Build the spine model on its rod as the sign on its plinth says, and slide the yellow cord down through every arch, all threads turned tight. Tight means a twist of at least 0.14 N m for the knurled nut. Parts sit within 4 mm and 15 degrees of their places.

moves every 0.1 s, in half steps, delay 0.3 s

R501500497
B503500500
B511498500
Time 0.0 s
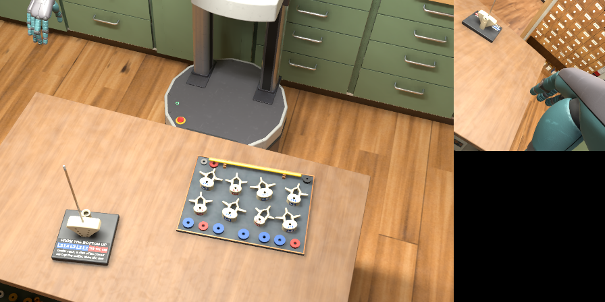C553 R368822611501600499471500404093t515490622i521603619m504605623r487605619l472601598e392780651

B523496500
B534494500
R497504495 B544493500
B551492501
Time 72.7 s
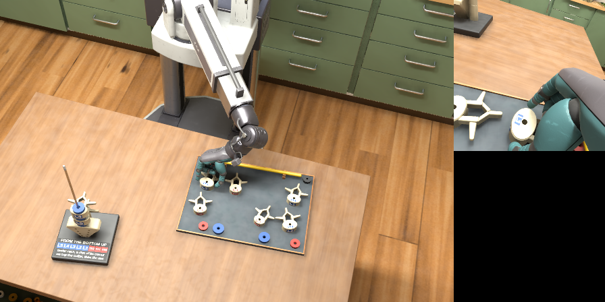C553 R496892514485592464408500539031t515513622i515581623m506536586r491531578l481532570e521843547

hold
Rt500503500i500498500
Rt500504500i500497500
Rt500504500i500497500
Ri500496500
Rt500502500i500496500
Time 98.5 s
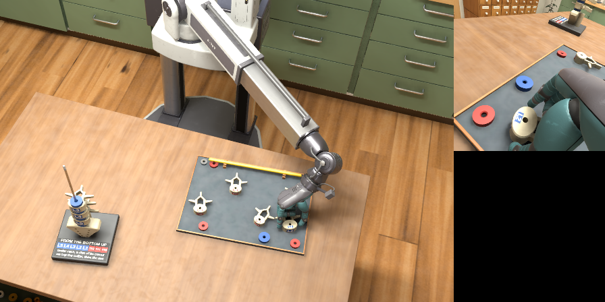C553 R561893476504592461401499488032t515513622i515582623m506536587r491531578l482532570e571845523

hold
R497498499
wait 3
Rt501504500i500496500
Rt501505500i500494500
Rt500505500
Ri500495500
Ri500495500
Rt500497500i500499500
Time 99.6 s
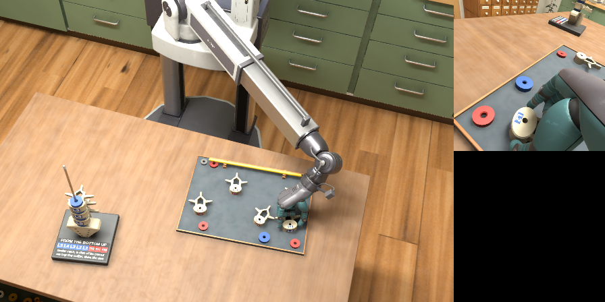C553 R561893476504592461401499488026t515516622i515578623m506536587r491531578l482532570e571845523

Rt500502499i500495500m500500499r500500498l500500499
Rt501508498i501491499m500498496r500499496l501500497
Rt501511498i501488499l502499496
Rm500498496r500499496l502500496
R497494499t501513498i501487498m500498496r500499496l502500496
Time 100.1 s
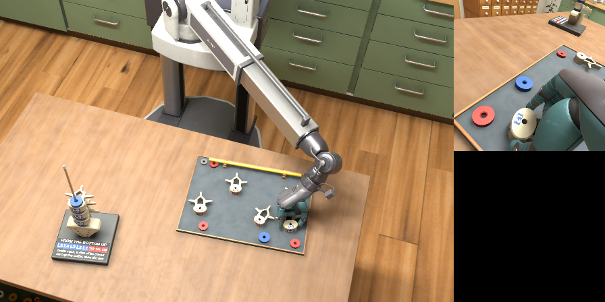C553 R561893476504592461401499488026t515515622i515576623m506536587r491531578l482532570e571845523

R497482499m501498496r500499496l501499496
R497464499t501514498m501499496r500499496l501499496
R497446499m500499496r500499496l500499496
R496424500m500499496r500499496l501500497
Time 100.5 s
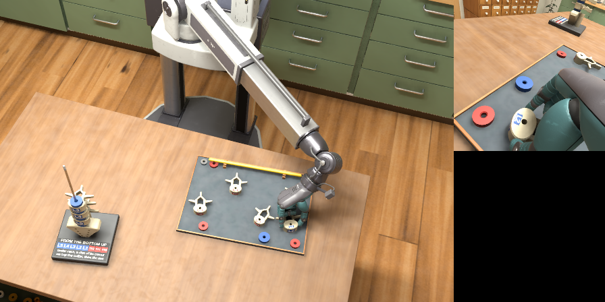C553 R561892476504592461401499488022t515517622i516573623m506534582r491530574l483531565e571844523

R493404499m500499496r500499496l500500497
R490392499499502498500m500499496r500499496
R486390496
R482390496500502500500m500500497r500500496l500501499
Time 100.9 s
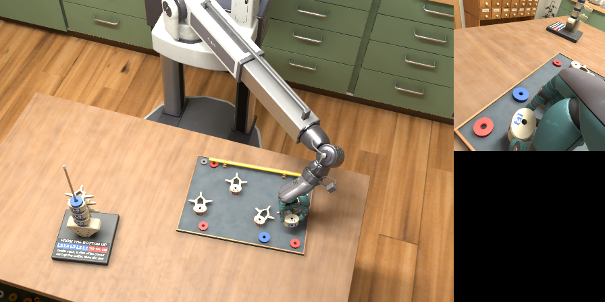C553 R560882476504592461401499488021t515517622i515573623m507533577r491529570l483530560e570835523

R477388497
R473390497500504500500
R469392497m500501498r500501497
R461394497502504499500
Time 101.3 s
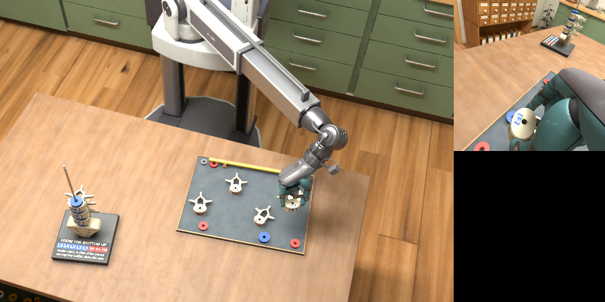C553 R558859476504592461401500489020t515517622i515573623m507532573r492528567l483530558e568815523

R456398495503504501500
R449402495501504502500
R440406495500504500500
R430412494500506500500
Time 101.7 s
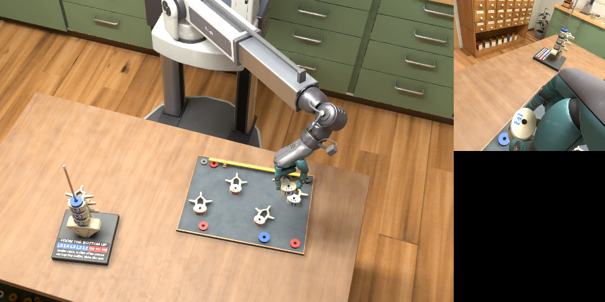C553 R552836476504592462400501491021t515517622i515573623m507533571r492529565l483531556e563795522

R420420492
R414428494501504502500
R407438493500506500500
R399450493500506500500
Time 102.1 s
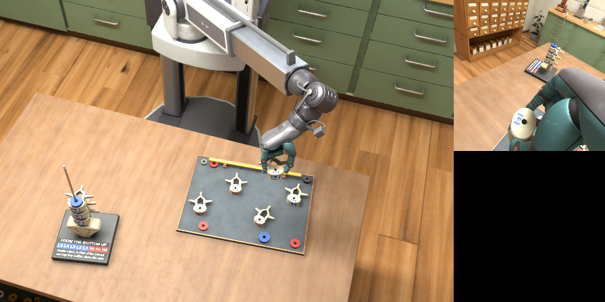C553 R540816475503593462400501494021t515517622i515573623m507533570r492529564l483531556e554778520

R394462491500506500500
R391470490501506502500
R389480491
R388488492501504502500
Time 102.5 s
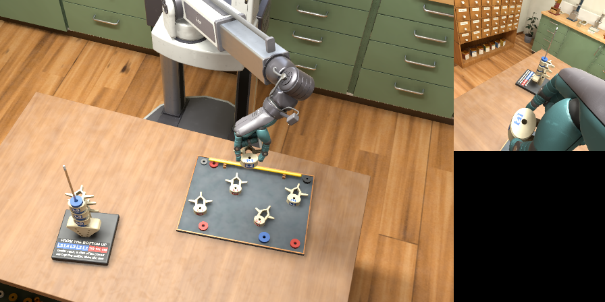C553 R521803474501593463400501498021t515517622i515573623m507533570r492529564l483531556e538766518

R385492492500506500500
R387494491500506500500
R387494491501506502500
R388494492
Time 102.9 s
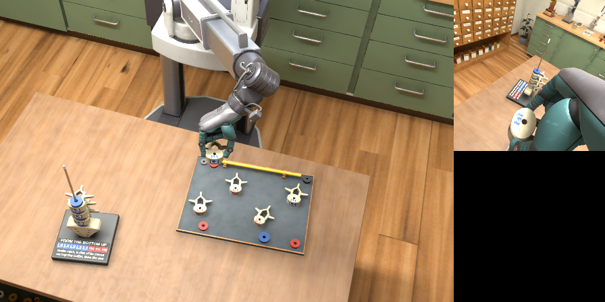C553 R498798473500593463400500501021t515517622i515573623m507533570r492529564l483531556e519763517

R388496492500504500500
R386498493500504500500
R387498491501506502500
R388498492
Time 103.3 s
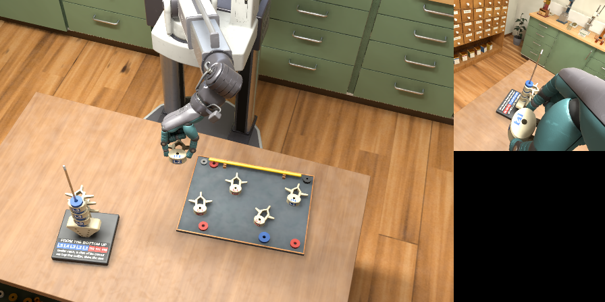C553 R475797471498593464400500504021t515517622i515573623m507533570r492529564l483531556e499761514

R388500492500504500500
R385502492
R385502492500504500500
R386504493
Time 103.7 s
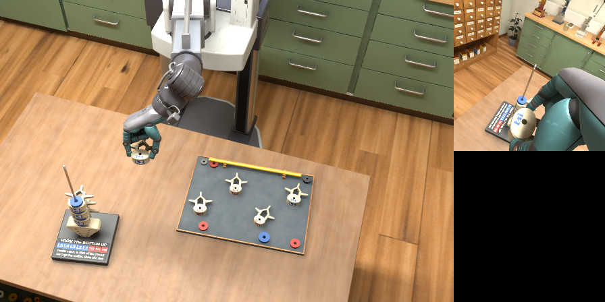C553 R452797470497593464400500507021t515517622i515573623m507533570r492529564l483531556e480761512

R386506493
R395506493
R409506494
R431504495
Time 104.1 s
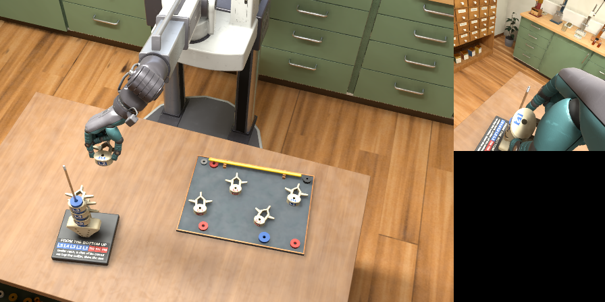C553 R428797469497593464400501510021t515517622i515573623m507533570r492529564l483531556e459761510

R450504496t500513497m500500499
R469502497
hold
R496500500
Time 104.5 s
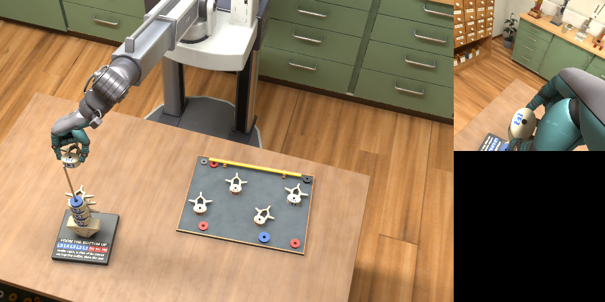C553 R409799468497593464400501510021t515517622i515573623m507533570r492529564l483531556e443762509

hold
hold
R498506501500502504500
R498510501501504506500
R497512499
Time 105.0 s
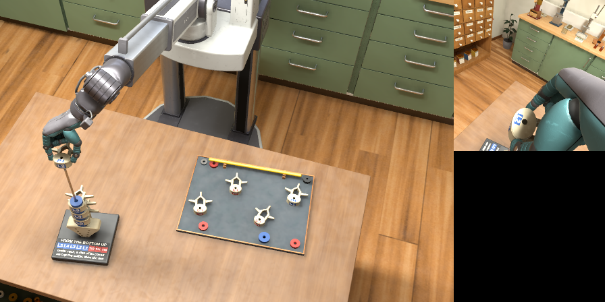C553 R405799468497593464400500510021t514517622i515573623m507533570r492529564l483531556e440763509

R497510499
R497512499
R498512501
R498512501
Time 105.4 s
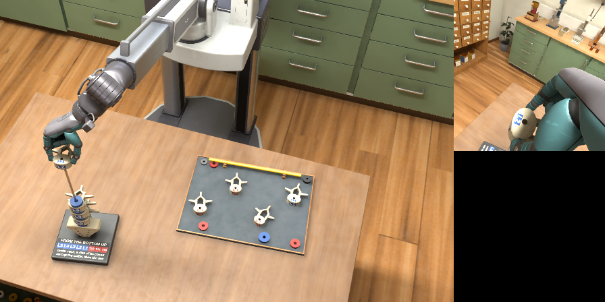C553 R405801468494593465401498511021t514517622i515573623m507533570r492529564l483531556e441765508

R498516501
R499528498
R499540498
R499558498
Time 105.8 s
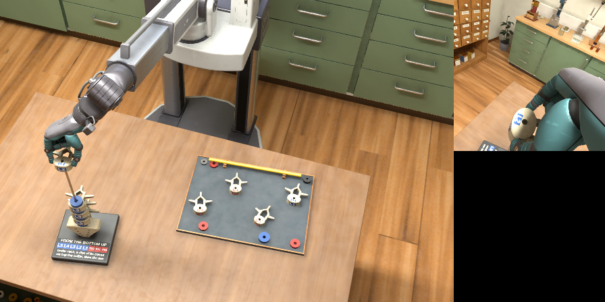C553 R405803468494593465401498512021t514517622i515573623m507533570r492529564l483531556e441767509

R498574501
R498592501
R498602501
R497598499
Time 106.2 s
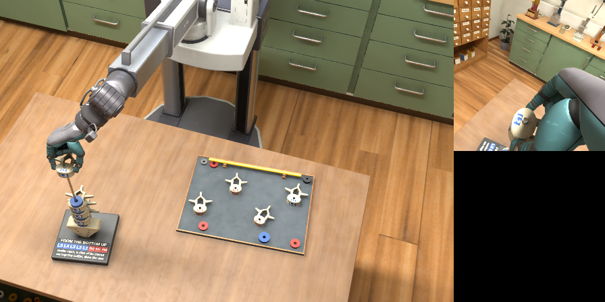C553 R405812468494593465401498511021t514517622i515573623m507533570r492529564l483531556e441774509

R497588499
R498570501
R498552501
R500532500t502513498
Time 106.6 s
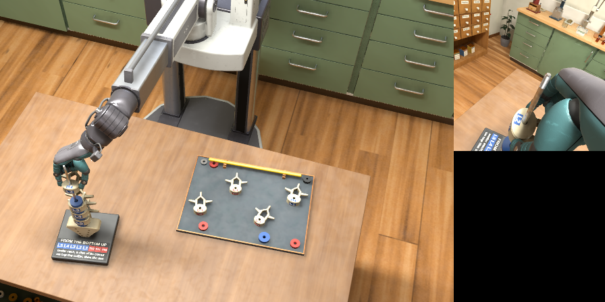C553 R405832468494593465401498512021t514517622i515573623m507533570r492529564l483531556e441792509

R499518498
hold
hold
Rt501510498i501490499
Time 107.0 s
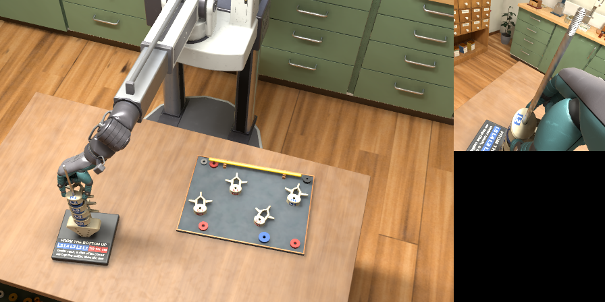C553 R405844468494593465401498512021t514517622i515573623m507533570r492529564l483531556e441802510

Rt500503500i500497500r500500499l501500500
Rt500499500i500501500r500500501l500500501
Rr499500500l500500501
Rt500499500r500500499l500500501
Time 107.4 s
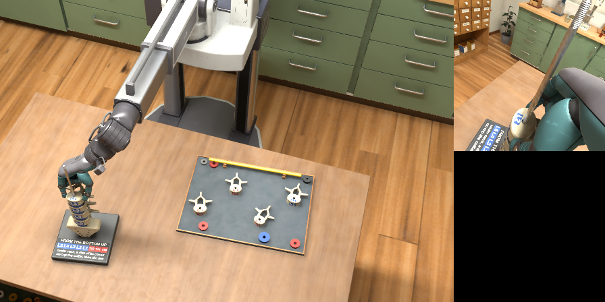C553 R405844468494593465401498512021t515517622i515574623m507533570r492529564l483531556e441803510

Rt500499500i500501500r500500499l500500499
Rt500497500i500503500
Rt500494500i500507500m500500505r500500503l500500502
Rt500496500m500501510r500501507l500499506
Rt500499500m500501511r500501506l500500510
Rt500502500m499502510r499502509l500500510
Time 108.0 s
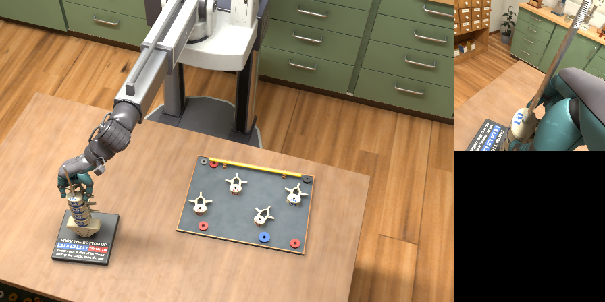C553 R405844468494593465401498512026t515514622i515577623m507533570r492529564l482531556e441803510

R500498500m499503508r499502507l500501507
Rr500500504l500501506
R500492500r500501502l500501502
R501486502m500501502r500500501l500501502
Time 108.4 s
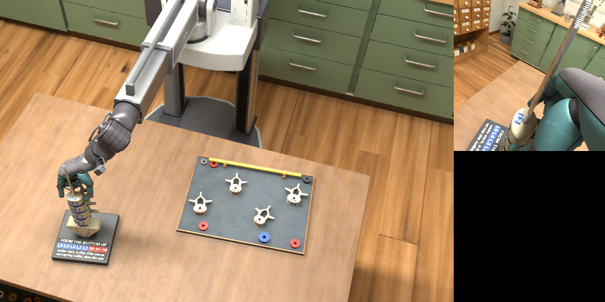C553 R405844468494593465401498512031t515512622i515582623m507534582r492530574l482531566e441803510

R500478516l500501502
R503476533
R521484545
R545496548
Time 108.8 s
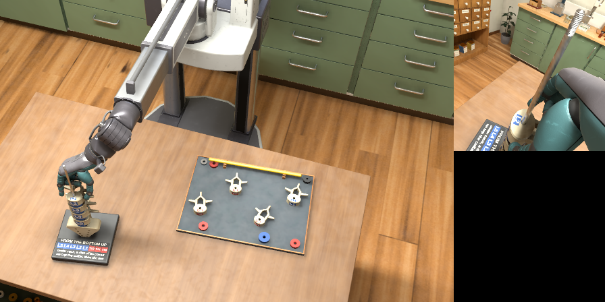C553 R405842468494593465401498512032t515512622i515582623m506536586r491531578l482532569e442801510

R575510536
R597518517
R609522502
R611522497
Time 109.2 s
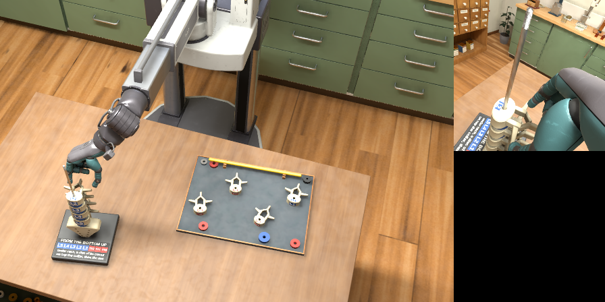C553 R412840477494593465401498512032t515513622i515582623m506536587r491531578l482532570e446799518

R611522493
R608522492
R608524492
R608524492501498497500
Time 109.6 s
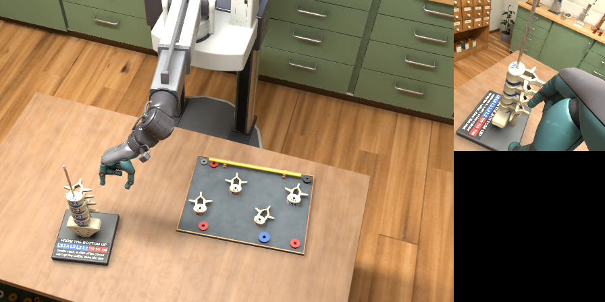C553 R435844478493593465401497512032t515513622i515582623m506536587r491531578l482532570e465802520

R607522490
R609522489
R609524489
R607524490501498497500
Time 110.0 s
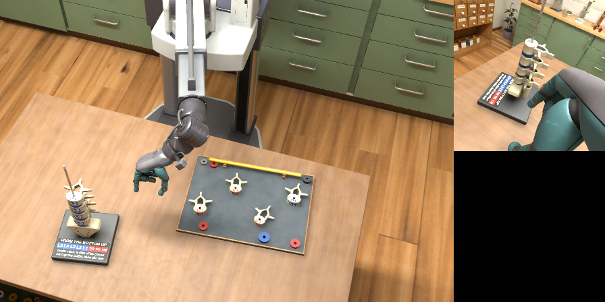C553 R458849476494593465401497511032t515513622i515582623m506536587r491531578l482532570e485806519

R606526488
R606528488
R606530488501500497500
R604532489
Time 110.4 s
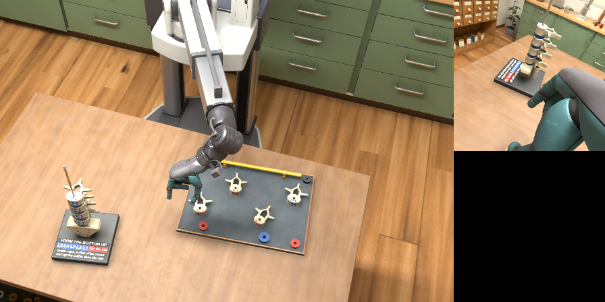C553 R481854473494594465401498511032t515513622i515582623m506536587r491531578l482532570e504810516

R604536489501498497500
R602538490501498497500
R601544491
R598550490
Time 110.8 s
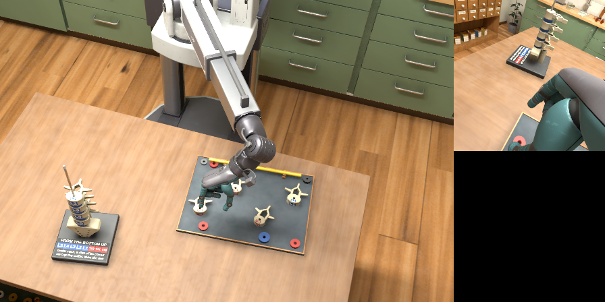C553 R504861471495594465401498511032t515513622i515582623m506536587r491531578l482532570e524815513

R594558491501498497500
R586564493
R569564496
R551560496
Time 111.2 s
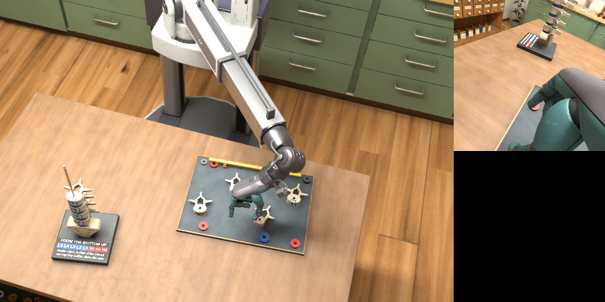C553 R526870469495594466401499510032t515513622i515582623m506536587r491531578l482532570e542823510

R531546498
R518534499
R506518499
hold
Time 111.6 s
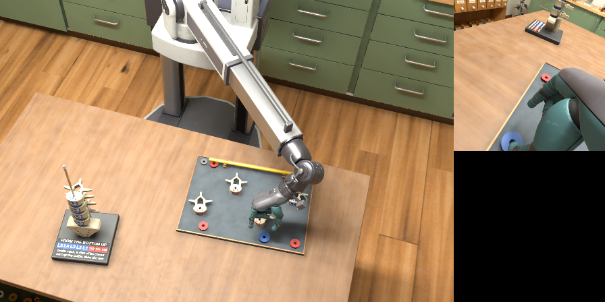C553 R539884468496594466400500510032t515513622i515582623m506536587r491531578l482532570e556835507

hold
hold
R496510498t500503500i500495500
R495522496t500505500i500494500
R495532496i500494500
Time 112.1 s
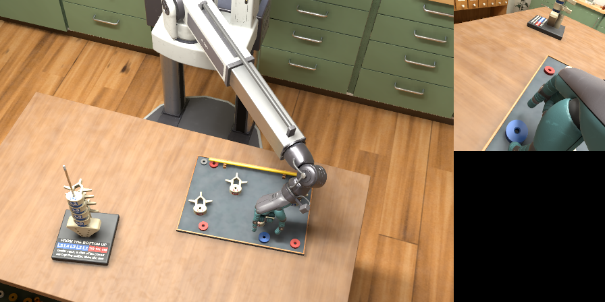C553 R541887468497594466400500510032t515513622i515582623m506536587r491531578l482532570e558839507

R497534495
R498526497
R497516499
R497508499t500499500i500497500m500500499l501500500
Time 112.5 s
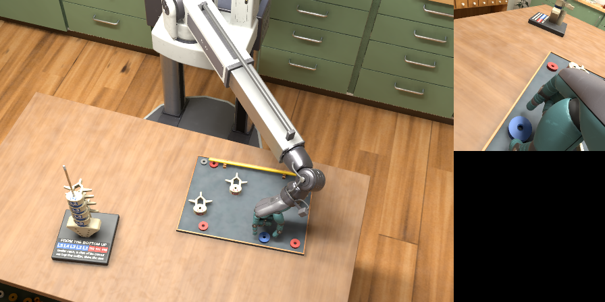C553 R541892467497594466400500510025t515517622i515577623m506536587r491531578l482532570e558842507

R497502499t500504499i500492499m500499497r500499497l501500498
Rt500499500i499500500m500500501r500501500l500500501
Rt500502500m500500501r500501500
Rt500501500i500499500m500500501r500501500l500500501
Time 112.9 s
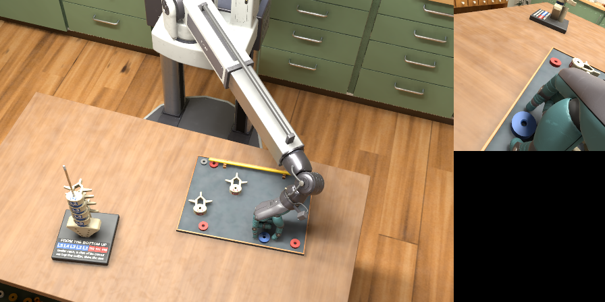C553 R541895467497594466400500510023t515517622i516575623m506536586r491531578l482532570e558846506

Rt500502500i500498500r500499500l501501501
Rt500504500i500496500r500499500
Rt500504500m500501500
Rt500504500i500497500
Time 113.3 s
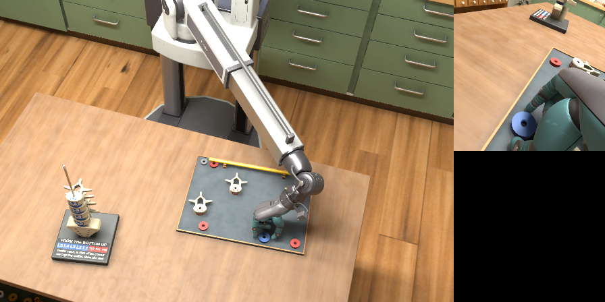C553 R541895467497594466400500510020t515519622i515573623m506536587r491532578l481532570e558846506

Rt500504500i500496500r500500499
Ri500496500
Rm500499500r500500498l500500499
R497498499t500505499i501495499m500498496r500499496l501499497
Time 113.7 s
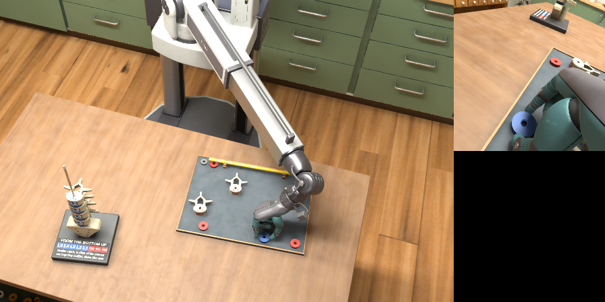C553 R541895467497594466400500510016t515523622i515571623m506537586r491531579l482532571e558846506

R497488499l501499496
R496476500t500509498i501492499m500498496r500499496
R491456500m500498496r500499496l501499496
R481440499m500498496r500499496l501499496
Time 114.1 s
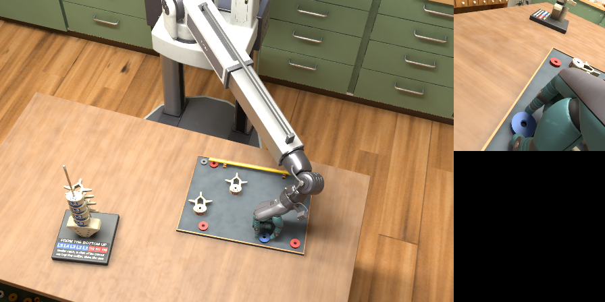C553 R541895467497594466400500510014t515523622i515569623m506535585r491531577l482532569e558846506

R465422499m500499496r500499496
R451412498m500499496r500499496l501500497
R437408499
R428412499
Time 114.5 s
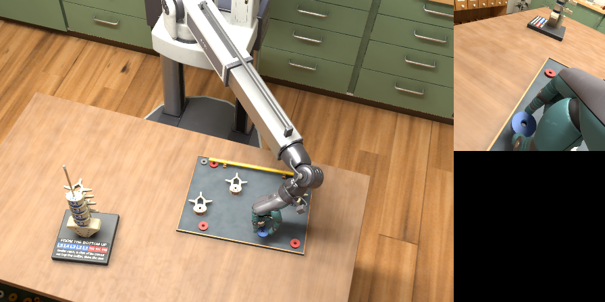C553 R538885467497594466400500510012t515524622i515569623m506533580r492530572l483531564e556838507

R424418499m500500498r500500497
R418424498
R416426497
R414428498
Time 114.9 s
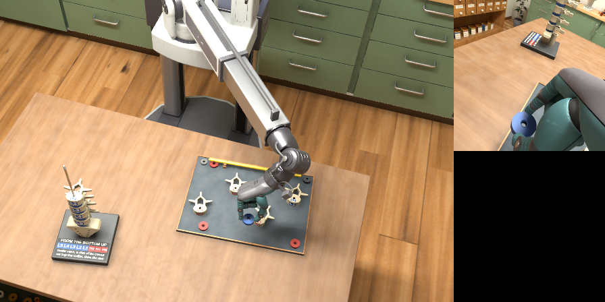C553 R525866467497594466400500509012t515524622i515569623m506533577r492529570l483531561e545822507

R409432498
R408434499
R408436499
R408438499
